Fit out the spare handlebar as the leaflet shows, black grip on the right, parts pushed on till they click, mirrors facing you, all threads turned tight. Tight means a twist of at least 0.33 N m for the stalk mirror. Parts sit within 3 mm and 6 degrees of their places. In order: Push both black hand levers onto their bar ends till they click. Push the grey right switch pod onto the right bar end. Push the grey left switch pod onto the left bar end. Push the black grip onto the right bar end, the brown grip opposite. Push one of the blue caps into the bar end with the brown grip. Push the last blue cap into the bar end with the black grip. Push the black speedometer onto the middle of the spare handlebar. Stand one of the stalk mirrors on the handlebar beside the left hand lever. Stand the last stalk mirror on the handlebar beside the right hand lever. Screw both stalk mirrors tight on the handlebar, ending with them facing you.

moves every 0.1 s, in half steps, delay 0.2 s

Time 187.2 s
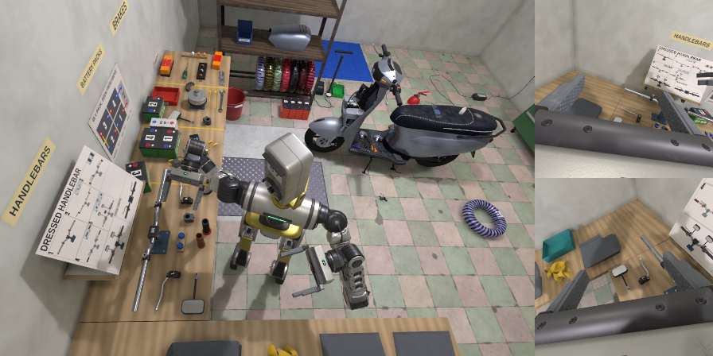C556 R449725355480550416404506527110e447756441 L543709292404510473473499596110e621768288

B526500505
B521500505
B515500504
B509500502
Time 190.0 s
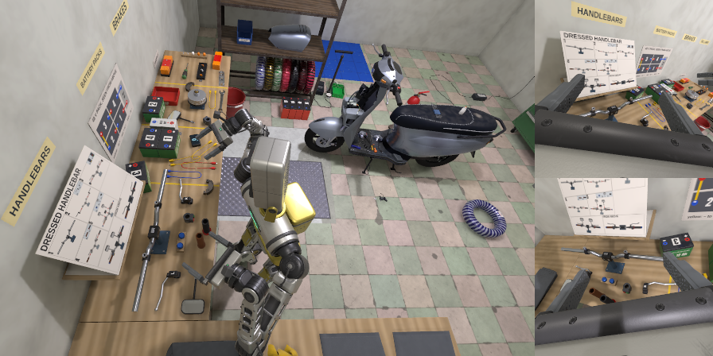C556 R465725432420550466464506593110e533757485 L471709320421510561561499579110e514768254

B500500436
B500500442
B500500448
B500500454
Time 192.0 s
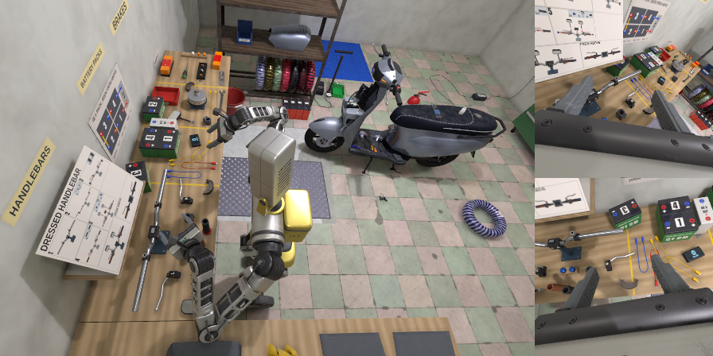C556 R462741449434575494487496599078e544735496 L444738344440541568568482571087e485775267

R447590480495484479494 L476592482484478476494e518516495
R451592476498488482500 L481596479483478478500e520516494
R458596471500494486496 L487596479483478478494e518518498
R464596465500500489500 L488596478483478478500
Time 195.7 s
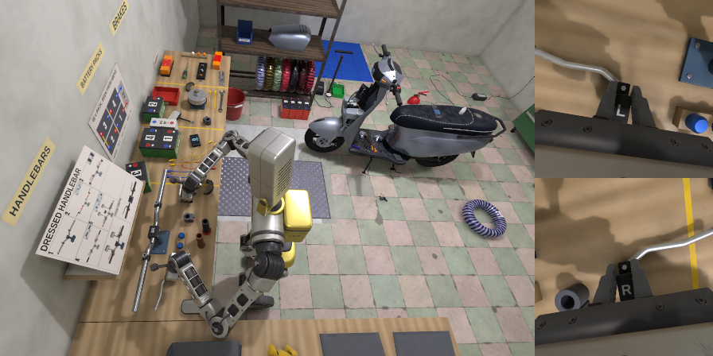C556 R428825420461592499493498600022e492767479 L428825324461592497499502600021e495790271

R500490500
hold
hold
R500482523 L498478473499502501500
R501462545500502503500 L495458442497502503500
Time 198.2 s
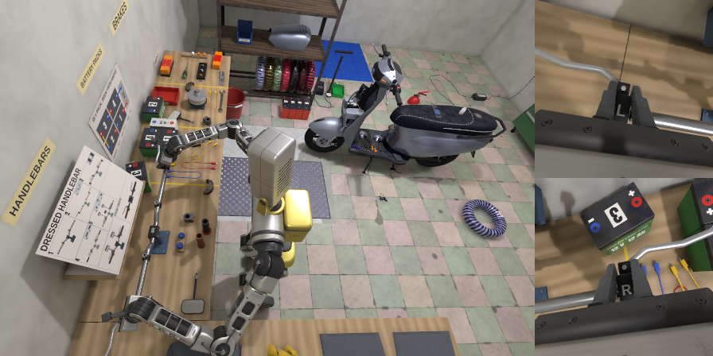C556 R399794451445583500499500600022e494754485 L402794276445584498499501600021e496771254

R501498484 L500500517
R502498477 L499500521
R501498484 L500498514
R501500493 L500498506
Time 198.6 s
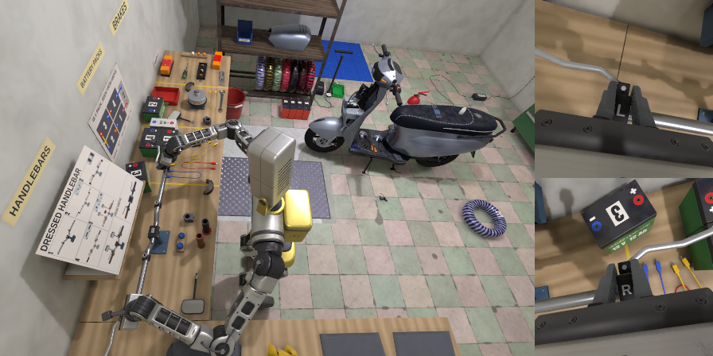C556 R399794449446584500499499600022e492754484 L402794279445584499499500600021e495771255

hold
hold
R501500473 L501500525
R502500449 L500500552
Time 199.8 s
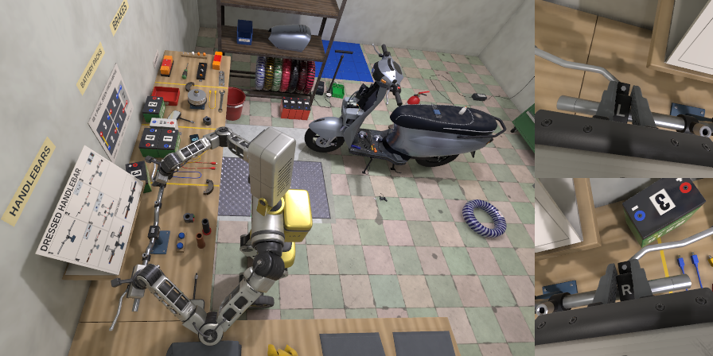C556 R400794421446584499499500600022e480758472 L401794307445584499498500600021e485776268

R502498438e471496467 L500498561
R503498439e471496464 L500498561
R503498448 L500498552500502500500
R502500458 L499498541
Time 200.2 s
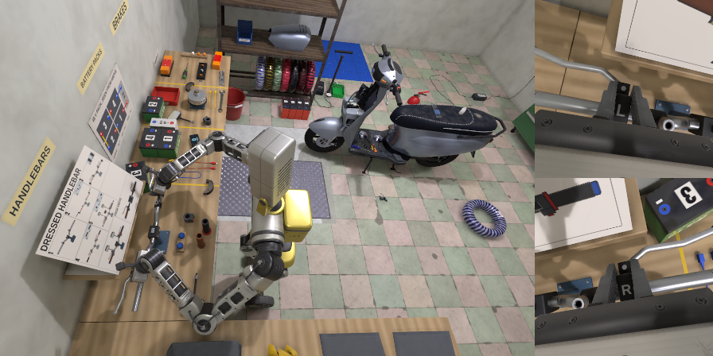C556 R400794408446584499499500600022e474758465 L401794320445584499499500600021e480777276

R502498469 L501498531501500501500
R501498476497502500500 L499498524503498500500
R502500477494502500500 L500498523506498500500
R502498469492504500500 L501498531509498503500
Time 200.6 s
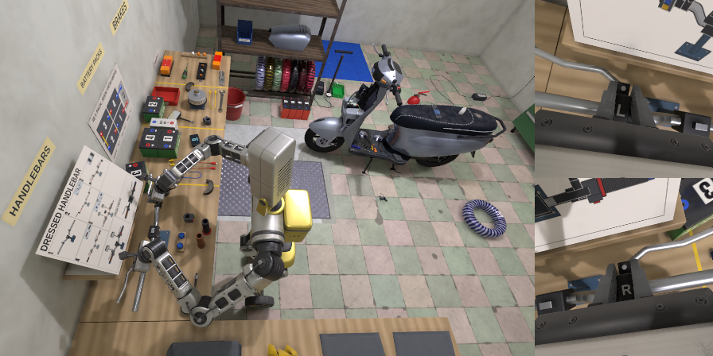C556 R400794401446584499499500600022e471758460 L401794326446584499498500600021e477777280

R502498463489504500500 L499498538511498503500
R503500459 L499498541513500501500
R505500457 L499498544
hold
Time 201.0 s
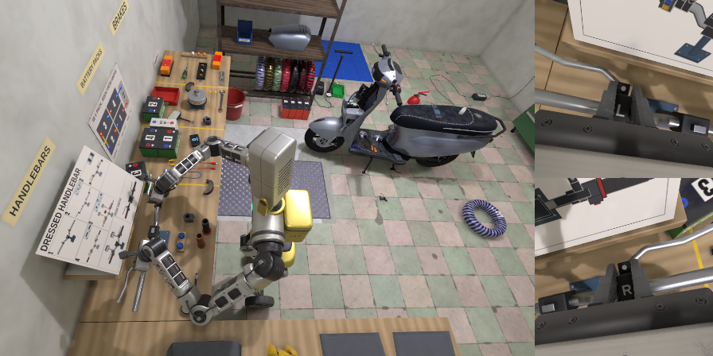C556 R400794401446584501502501600022e470759459 L401794327446584498495499600022e477778281

hold
R504500479494494500500 L500498523504506501500
R504500496500492500500 L500498506500508500500
R503500500500492500500 L500498500499508501500
R503500500500494500516 L500500500499504501516
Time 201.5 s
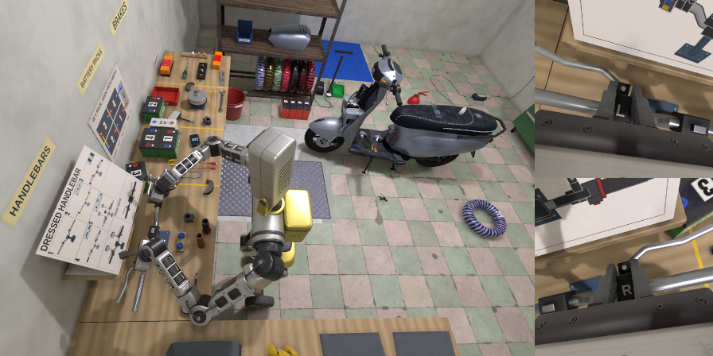C556 R400794401446584500501501600022e470759460 L401794327446584499497500600022e477777280

hold
hold
hold
L501500499
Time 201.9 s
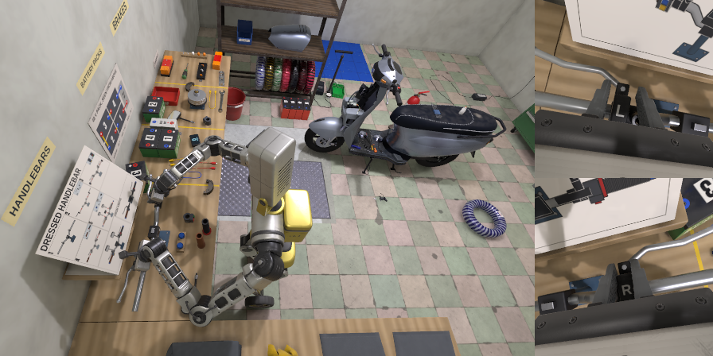C556 R400794401446584499500501600022e470759460 L401794327445584499498500600038e477777280

hold
L501500499
hold
R501498501 L503496500
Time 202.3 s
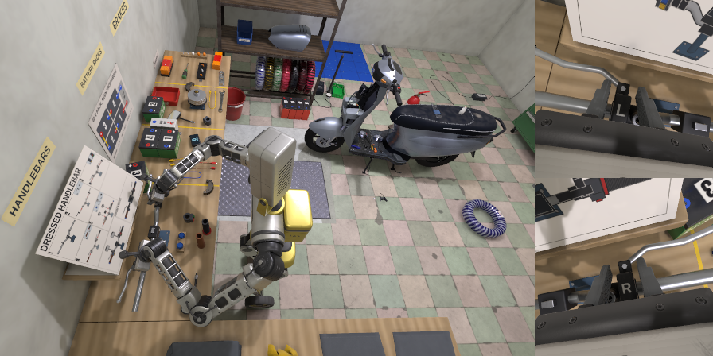C556 R400794401446584499498501600038e471759460 L401794327445584499499500600038e477777280

R510482501 L514472500e495478485
R520462502 L530446498501502501504e495466473
R526450502 L541442489502508504500e509478464
R526446502500500500518 L546452481503516508507
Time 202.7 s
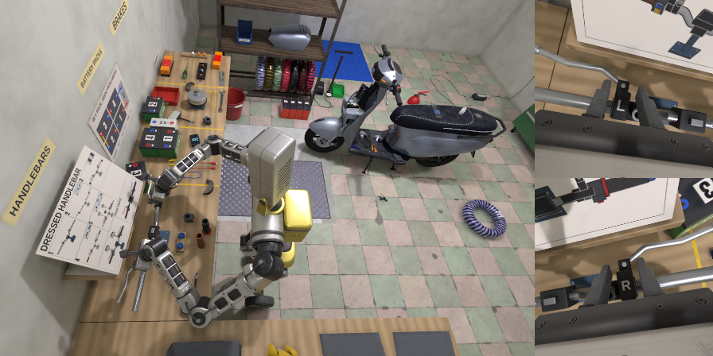C556 R402790401446584498498501600038e471757461 L404788327445583500499500600041e476773277

R518438501 L546470472505524513500
R510432501501500499527 L543486467505530515507
R503436500 L542490465506532517500
R501450499 L543490467506532517507
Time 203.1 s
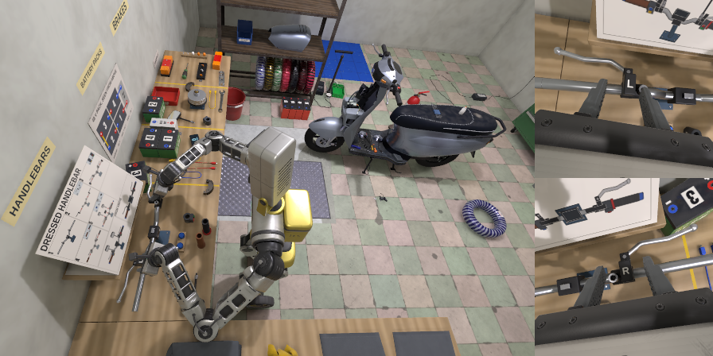C556 R407776401446584498498500600070e470751462 L414780321438578512517498599056e486773264

R501472499 L543492467505532518500
R500490500 L545492465505532518507
L545490465506530517500
L540490469506528517500
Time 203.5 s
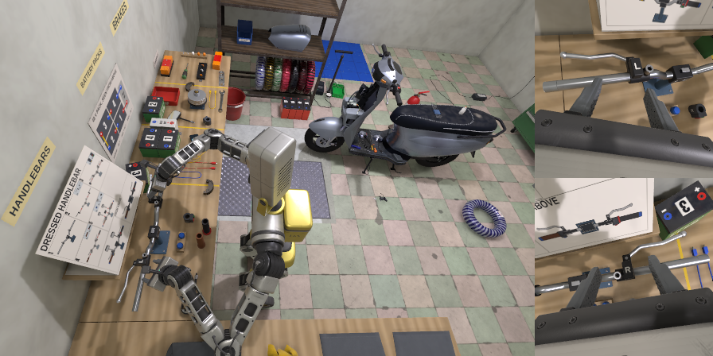C556 R407769401446584499498500600070e469748461 L424778313433568531540498591070e507769248

L524494484503518511500
L507496496
hold
hold
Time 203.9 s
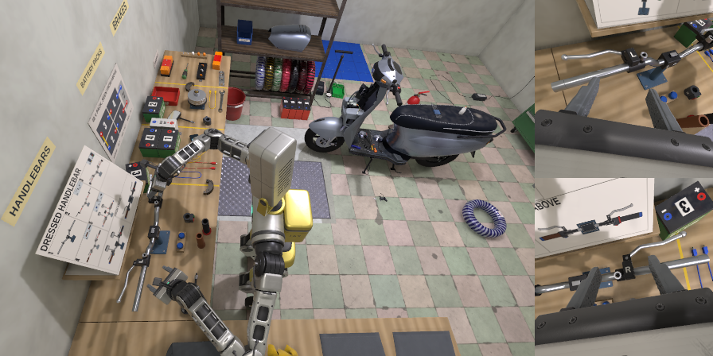C556 R407769401446584499498500600070e469748461 L430777309433561541553500585070e520759240

L501502499 B499500499
B492500494
L500500500 B480500485
R503498500 B466501475
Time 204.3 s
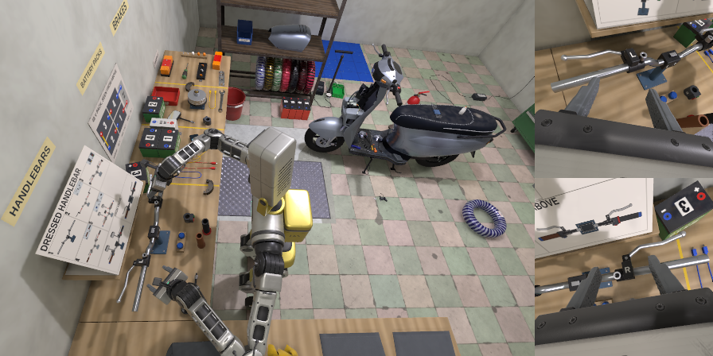C556 R408769402446584499499500600070e471748462 L430777310433562542553500585070e521759241

B454502467
R504498501 L503498500 B446502461
B442502458
B442502457
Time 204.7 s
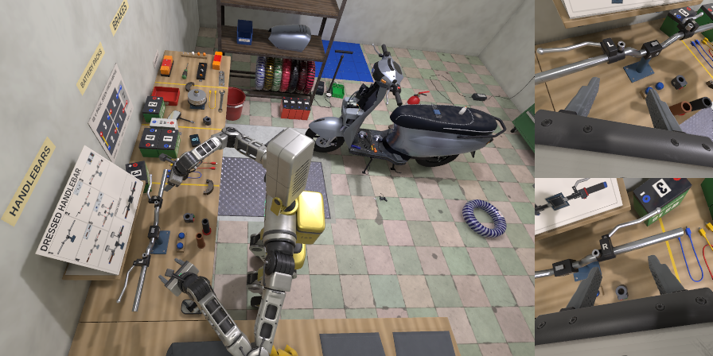C556 R431769414447584504508500600070e499748468 L444777320438562548561500579070e527759243

L500500500 B445502460
B452502465
B463501473
B476500482
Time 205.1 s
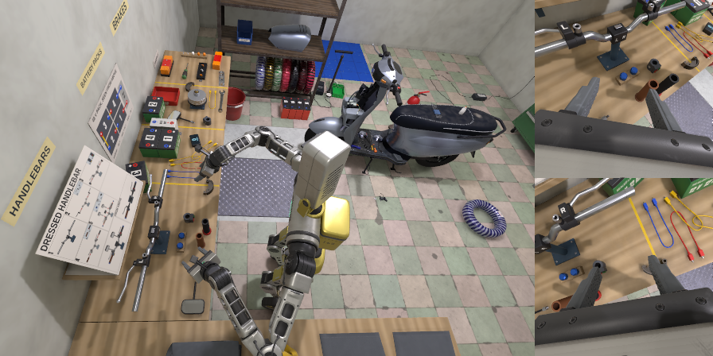C556 R462769427447584511520500598070e536748471 L464777332444562555570500571070e536759245

R496502499 L496502499 B490500492
R496502499
hold
hold
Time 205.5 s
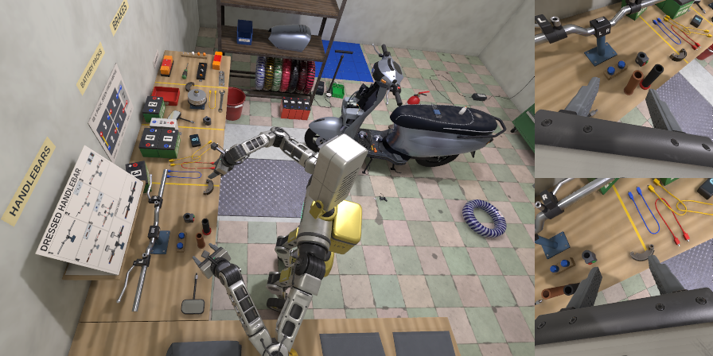C556 R471769429448584512524500597070e546748472 L469777334446561557572500569070e539759245

hold
hold
hold
R488524486496504513503
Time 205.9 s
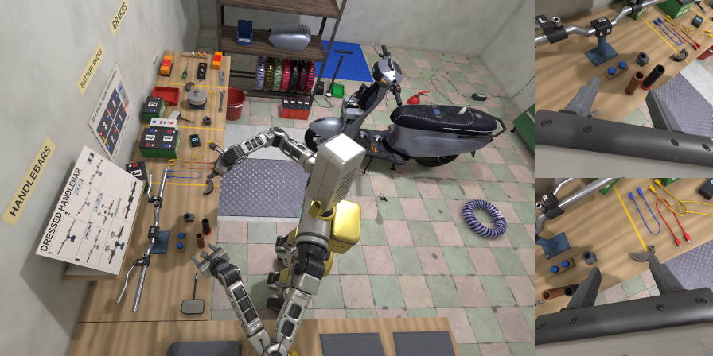C556 R470769429448584513524500597070e546748472 L469777334446562557572500569070e539759245

R477550472491508527506
R472566465491510533500
R470570462494508533504
R468580455498498523500
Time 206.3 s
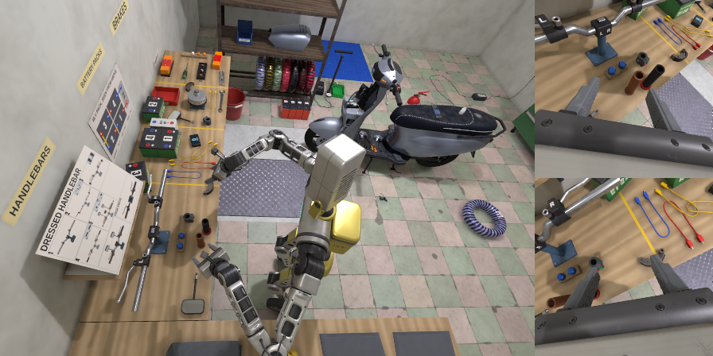C556 R466778425435576512528509596076e547755471 L469777334446562557572500569070e539759245

R469588451504488510503
R471592450511480500500
R472594451517474494504
R471594450514472497500
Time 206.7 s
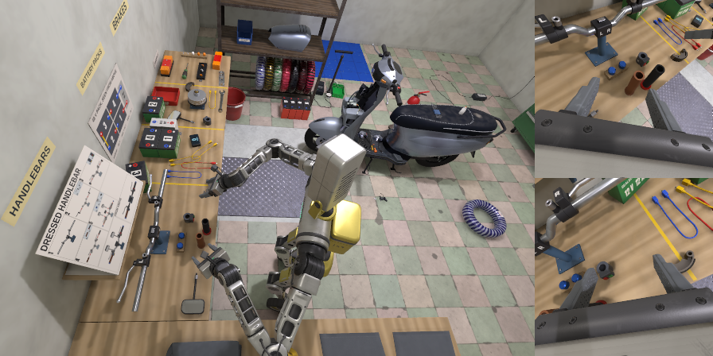C556 R459797414428569509520509598083e545766465 L469777334446562557572500569070e539759245

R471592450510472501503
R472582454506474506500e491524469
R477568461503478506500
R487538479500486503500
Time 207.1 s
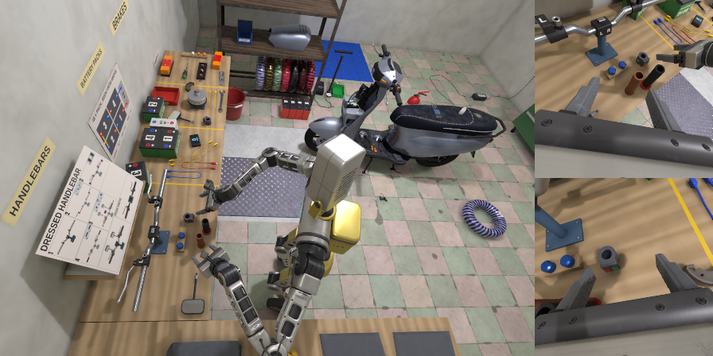C556 R453817403427568499500500600090e542772456 L469777334446562557572500569070e539759245

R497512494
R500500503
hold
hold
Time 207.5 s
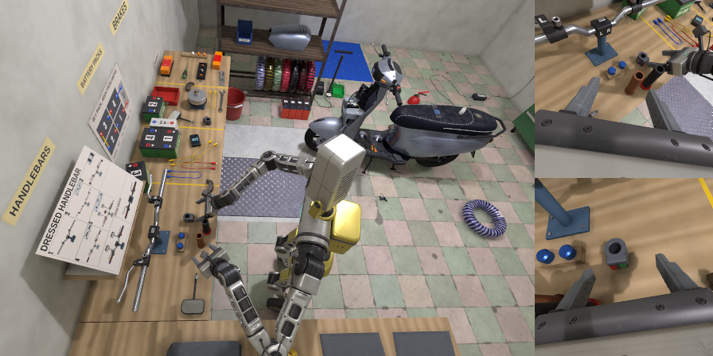C556 R451822401426567495493500600090e542774454 L469777334446562557572500569070e539759245

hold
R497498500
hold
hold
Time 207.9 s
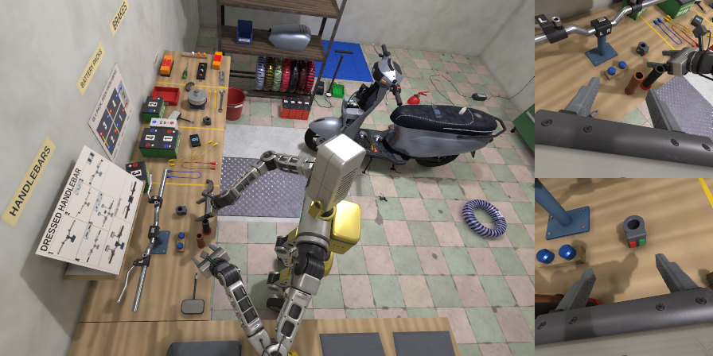C556 R451822401426567495493500600090e542774454 L469777334446562557572500569070e539759245

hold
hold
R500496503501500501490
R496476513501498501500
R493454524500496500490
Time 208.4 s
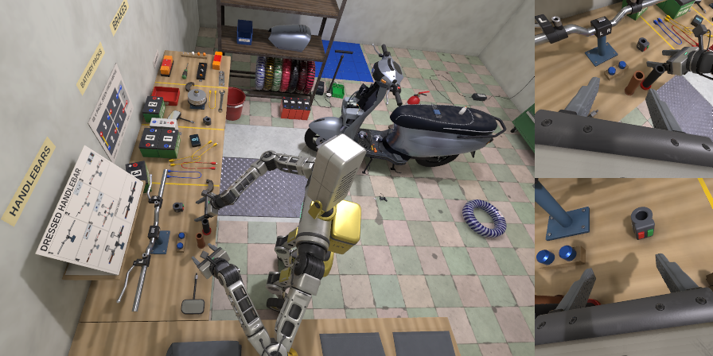C556 R451822401426567495493500600085e542774454 L469777334446562557572500569070e539759245

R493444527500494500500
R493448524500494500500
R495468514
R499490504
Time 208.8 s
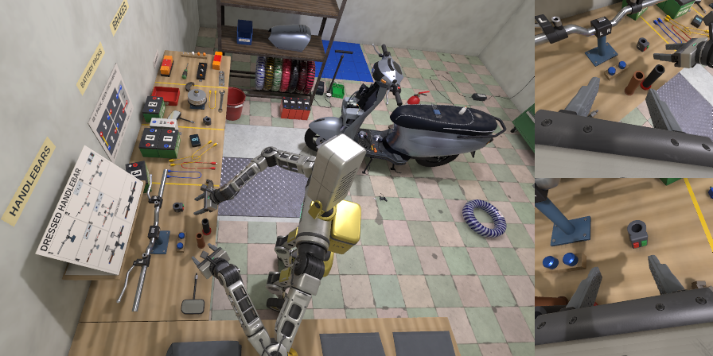C556 R450812405426567493490500600070e542768460 L469777334446562557572500569070e539759245

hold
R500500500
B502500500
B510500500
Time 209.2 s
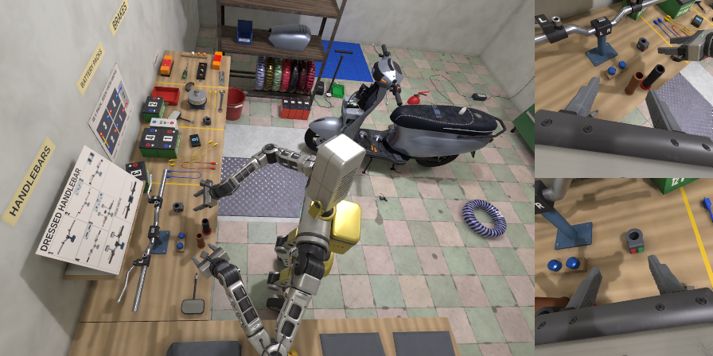C556 R449809407426567492489500599070e542767460 L469777334446562557572500569070e539759245

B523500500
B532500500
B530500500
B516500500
